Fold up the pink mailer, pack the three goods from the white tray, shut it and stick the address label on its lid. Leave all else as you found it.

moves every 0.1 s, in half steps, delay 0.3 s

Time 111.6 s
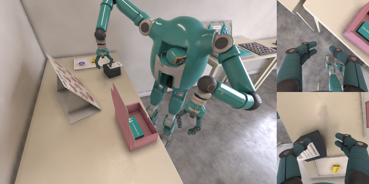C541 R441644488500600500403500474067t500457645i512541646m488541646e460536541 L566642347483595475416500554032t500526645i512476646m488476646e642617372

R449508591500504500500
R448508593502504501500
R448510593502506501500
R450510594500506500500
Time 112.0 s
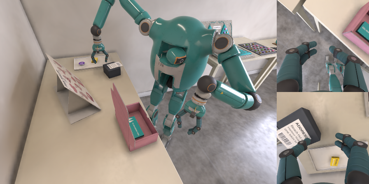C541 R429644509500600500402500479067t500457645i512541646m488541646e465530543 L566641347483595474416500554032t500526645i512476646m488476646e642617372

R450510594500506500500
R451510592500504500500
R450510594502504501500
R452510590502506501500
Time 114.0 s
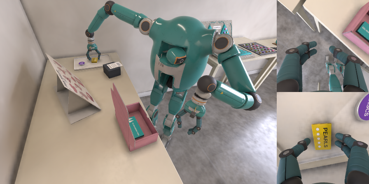C541 R401668560500600500401500490067t500457645i512541646m488541646e453558546 L566641347483595474416500554032t500526645i512476646m488476646e642617372

Rt500505500i500495500m500495500
R500500500
Rt500505500i500495500m500495500
Rt500505500i500495500m500495500
Rt500505500i500495500m500495500
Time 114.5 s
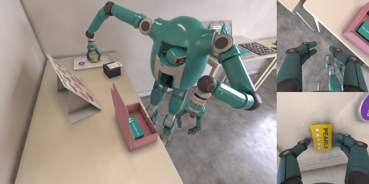C541 R401669560500600500401500490067t500457645i512541646m488541646e453558545 L566641347483595474416500554032t500526645i512476646m488476646e642617372

Rt500505500i500495500m500495500
Rt500505500i500495500m500495500
Rt500505500i500495500m500495500
Rt500501500i500500501m500499500
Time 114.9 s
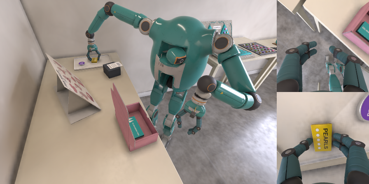C541 R401669560500600500401500490053t500464645i512534646m488534646e453558545 L566641347483595474416500554032t500526645i512476646m488476646e642617372

Rt500504499i500498499m500498499
Rt500507498i500495499m500495499
Rt500509498i500493499m500493499
hold
Rt500509499i500493499m500492499
hold
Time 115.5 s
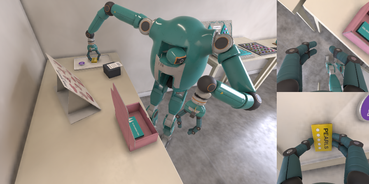C541 R401669560500600500401500490047t500468645i512531646m488531646e453558545 L566641347483595474416500554032t500526645i512476646m488476646e642617372

Rt500509498
hold
R500488500
R500470500
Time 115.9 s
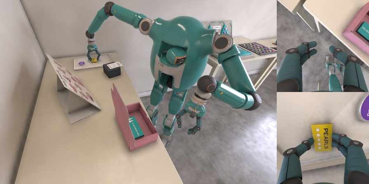C541 R401669560500600500401500490046t500468646i512531647m488531647e453558545 L566641347483595474416500554032t500526645i512476646m488476646e642617372

R500448500
R501430498
R510426482
R524438455501498498500
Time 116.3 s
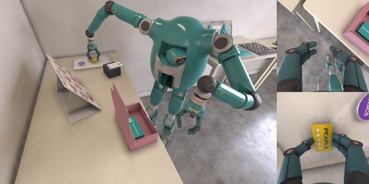C541 R401666560500600500401500490045t500469645i512531647m488531647e453556546 L566641347483595474416500554032t500526645i512476646m488476646e642617372

R536456430501496498500
R545476415500494500500
R552486407500494500500
R552488405500494500500
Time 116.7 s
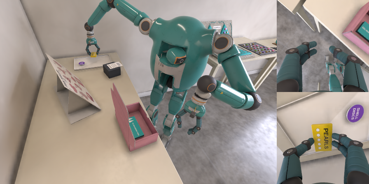C541 R404651556500600500401500489045t500469645i512531647m488531647e459544548 L566641347483595474416500554032t500526645i512476646m488476646e642617372

R550490406498494499500
R552490407499494498500
R552490407501494498500
R552490407500494500500
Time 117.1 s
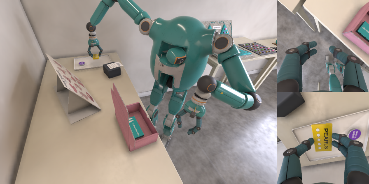C541 R414647536499600501401499485045t500469645i512531647m488531647e465535547 L566641347483595474416500554032t500526645i512476646m488476646e642617372

R552490407498494499500
R552490407498494499500
R553494408501494498500
R554494406501494498500
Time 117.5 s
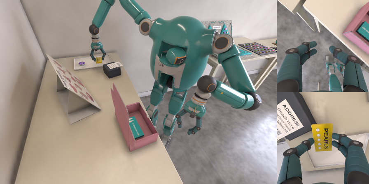C541 R426645515500600501402500480045t500469645i512531647m488531647e465531544 L566641347483595474416500554032t500526645i512476646m488476646e642617372

R556496406498494499500
R555498408498494499500
R557500409500494500500
R557502411500494500500
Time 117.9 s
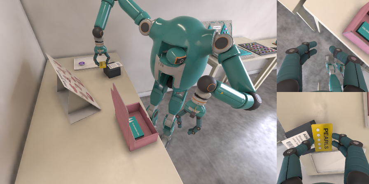C541 R437644494500600501403500475045t500469645i512531647m488531647e462534542 L566641347483595474416500554032t500526645i512476646m488476646e642617372

R557502411498494499500
R559502411498494499500
R561504412500494500500e458628424
R561504410500494500500e468610407
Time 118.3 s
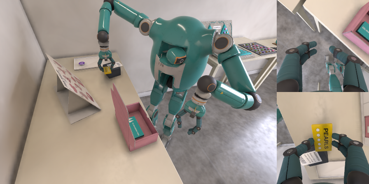C541 R450644474500600501405500470045t500469645i512531647m488531647e452552541 L566641347483595474416500554032t500526645i512476646m488476646e642617372

R561504410500494500500e479594391
R561506410500494500500e489580386
R561506410500494500500
R557504409500494500500
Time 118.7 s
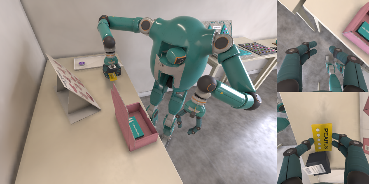C541 R463644454500600500406500466045t500469645i512531647m488531647e443580526 L566641347483595474416500554032t500526645i512476646m488476646e642617372

R555504408500494500500
R554504406
R550502405498498499500
R546502403e532498397
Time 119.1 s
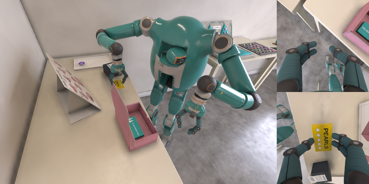C541 R476645434500600500408500462045t500469645i512531647m488531647e442595500 L566641347483595474416500554032t500526645i512476646m488476646e642617372

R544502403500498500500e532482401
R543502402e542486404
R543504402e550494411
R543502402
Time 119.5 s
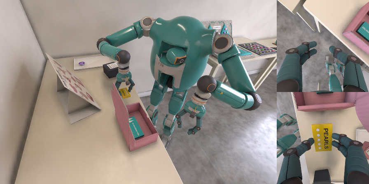C541 R487646413500600500408500460045t500469645i512531647m488531647e448599476 L566641347483595474416500554032t500526645i512476646m488476646e642617372

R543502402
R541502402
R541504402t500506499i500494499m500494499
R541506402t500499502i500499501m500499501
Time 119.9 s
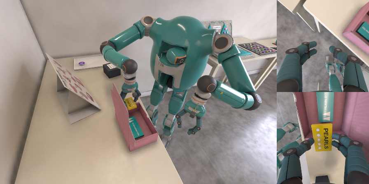C541 R496647391500600501409500459045t500469645i512531647m488531647e460597455 L566641347483595474416500554032t500526645i512476646m488476646e642617372

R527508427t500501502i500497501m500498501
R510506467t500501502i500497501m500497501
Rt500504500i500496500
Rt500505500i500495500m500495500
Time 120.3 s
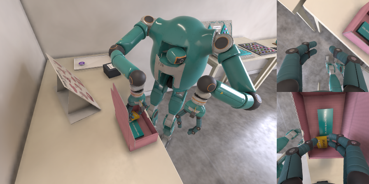C541 R505648370500600501409501459028t500478644i512523646m488522645e477593438 L566641347483595474416500554032t500526645i512476646m488476646e642617372

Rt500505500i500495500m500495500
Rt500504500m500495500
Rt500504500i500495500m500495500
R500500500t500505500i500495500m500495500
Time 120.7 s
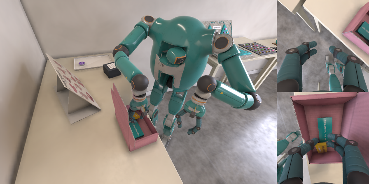C541 R506649366500600500409500459024t500479645i512520646m488520646e481593435 L566641347483595474416500554032t500526645i512476646m488476646e642617372

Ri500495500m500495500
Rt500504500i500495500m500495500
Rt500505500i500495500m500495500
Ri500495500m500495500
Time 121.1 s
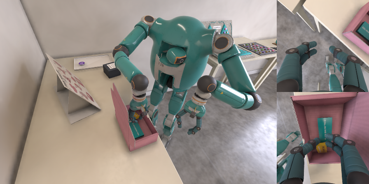C541 R506649366500600500409500459012t500485645i512514647m488514647e481593435 L566641347483595474416500554032t500526645i512476646m488476646e642617372

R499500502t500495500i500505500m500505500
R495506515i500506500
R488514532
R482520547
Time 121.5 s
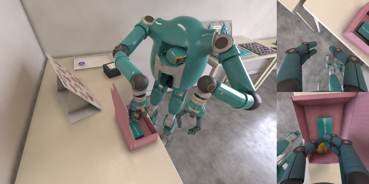C541 R506649366500600500409500459000t500491645i512509647m488508647e481593435 L566641347483595474416500554032t500526645i512476646m488476646e642617372

R481522555
R480526559
R482528553
R487530536
